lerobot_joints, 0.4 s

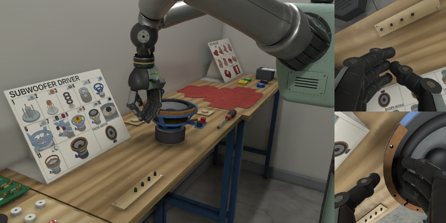R joints 110 -14 -124 58 -68 37 -66, 590 74 1021, -2 -3 -100, -66 -75 4, 35, tips 0 -25 145, 23 26 147, 0 28 147, -23 28 147. L joints 129 51 -129 118 -74 18 31, 465 299 1054, -1 1 -100, 50 86 0, 0, tips 0 8 144, 23 -2 145, 0 -7 148, -23 -2 145. Torso joints 782. Base. Camera -16 1076 1380, 43 -84 -32, -88 -47 3
{"right_j1.pos": 109.7, "right_j2.pos": -14.2, "right_j3.pos": -123.7, "right_j4.pos": 57.8, "right_j5.pos": -68.5, "right_j6.pos": 36.7, "right_j7.pos": -66.4, "right_grip.pos": 28, "right_thumb_x.pos": 0.0, "right_thumb_y.pos": -24.7, "right_thumb_z.pos": 145.2, "right_index_x.pos": 23.0, "right_index_y.pos": 26.0, "right_index_z.pos": 146.7, "right_middle_x.pos": 0.0, "right_middle_y.pos": 27.8, "right_middle_z.pos": 147.3, "right_ring_x.pos": -23.0, "right_ring_y.pos": 27.8, "right_ring_z.pos": 147.3, "left_j1.pos": 129.2, "left_j2.pos": 51.2, "left_j3.pos": -128.8, "left_j4.pos": 118.2, "left_j5.pos": -74.1, "left_j6.pos": 17.5, "left_j7.pos": 30.8, "left_grip.pos": 0, "left_thumb_x.pos": 0.0, "left_thumb_y.pos": 7.5, "left_thumb_z.pos": 143.7, "left_index_x.pos": 23.0, "left_index_y.pos": -2.2, "left_index_z.pos": 145.4, "left_middle_x.pos": 0.0, "left_middle_y.pos": -6.7, "left_middle_z.pos": 147.6, "left_ring_x.pos": -23.0, "left_ring_y.pos": -2.1, "left_ring_z.pos": 145.5, "t1.pos": 782.4, "forward.pos": 0.0, "left.pos": 0.0, "turn_left.pos": 0.0}

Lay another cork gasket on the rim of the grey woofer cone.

{"right_j1.pos": 109.9, "right_j2.pos": -14.4, "right_j3.pos": -123.8, "right_j4.pos": 57.6, "right_j5.pos": -68.6, "right_j6.pos": 37.0, "right_j7.pos": -66.6, "right_grip.pos": 24, "right_thumb_x.pos": 0.0, "right_thumb_y.pos": -24.8, "right_thumb_z.pos": 145.4, "right_index_x.pos": 23.0, "right_index_y.pos": 23.4, "right_index_z.pos": 146.4, "right_middle_x.pos": 0.0, "right_middle_y.pos": 23.9, "right_middle_z.pos": 146.5, "right_ring_x.pos": -23.0, "right_ring_y.pos": 23.5, "right_ring_z.pos": 146.7, "left_j1.pos": 129.2, "left_j2.pos": 51.2, "left_j3.pos": -128.8, "left_j4.pos": 118.1, "left_j5.pos": -74.1, "left_j6.pos": 17.5, "left_j7.pos": 30.8, "left_grip.pos": 0, "left_thumb_x.pos": 0.0, "left_thumb_y.pos": 6.6, "left_thumb_z.pos": 143.3, "left_index_x.pos": 23.0, "left_index_y.pos": -2.5, "left_index_z.pos": 145.6, "left_middle_x.pos": 0.0, "left_middle_y.pos": -3.1, "left_middle_z.pos": 146.5, "left_ring_x.pos": -23.0, "left_ring_y.pos": -2.4, "left_ring_z.pos": 145.6, "t1.pos": 782.5, "forward.pos": 0.0, "left.pos": 0.0, "turn_left.pos": 0.0}
